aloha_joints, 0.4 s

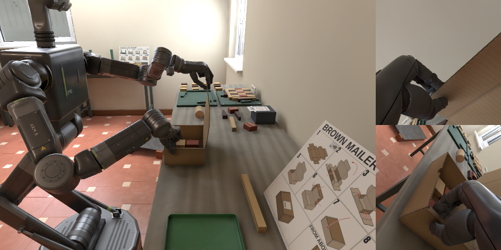R joints 38 35 -35 99 79 -70 -60, 478 -112 851, 26 17 -95, -2 99 17, 4, tips 15 37 124, 23 56 126, 6 56 125, -10 42 56, -22 42 51. L joints 75 15 -62 95 7 -94 51, 624 61 1066, 47 24 -85, -88 2 -48, 0, tips 15 -37 124, 26 -49 125, 4 -51 125, -10 -42 56, -22 -41 51. Torso joints 278. Base. Camera 556 -932 1304, -2 92 -39, 100 1 -2
[1.313, 0.260, -1.075, 1.654, 0.123, -1.635, 0.897, 0.00, 0.015, -0.037, 0.124, 0.026, -0.049, 0.125, 0.004, -0.051, 0.125, -0.010, -0.042, 0.056, -0.022, -0.041, 0.051, 0.665, 0.615, -0.603, 1.733, 1.386, -1.217, -1.052, 0.04, 0.015, 0.037, 0.124, 0.023, 0.056, 0.126, 0.006, 0.056, 0.125, -0.010, 0.042, 0.056, -0.022, 0.042, 0.051, 0.278, 0.000, 0.000, 0.000]

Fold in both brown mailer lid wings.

[1.186, 0.345, -1.222, 1.820, -0.270, -1.561, 1.120, 0.00, 0.019, -0.065, 0.111, 0.019, -0.035, 0.118, 0.005, -0.041, 0.119, -0.010, -0.043, 0.055, -0.021, -0.041, 0.052, 0.667, 0.614, -0.604, 1.728, 1.387, -1.219, -1.056, 0.00, 0.018, 0.063, 0.112, 0.020, 0.040, 0.119, 0.005, 0.044, 0.118, -0.010, 0.042, 0.057, -0.022, 0.042, 0.051, 0.278, 0.000, 0.000, 0.000]
